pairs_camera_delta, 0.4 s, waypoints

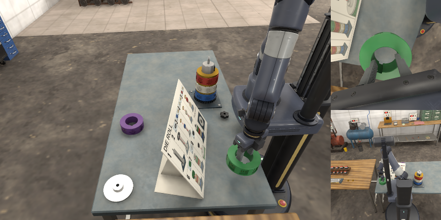R 295 165 815, 3 74 67, 86 -36 36, 45. Base. Camera 815, -4 -76 -65

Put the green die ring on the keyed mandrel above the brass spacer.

position x=-61 y=-61 z=+13 rotation rx=-0.7 ry=-13.3 rz=-11.5 grip=+21 | base forward=+0 left=+0 turn_left=+0.0
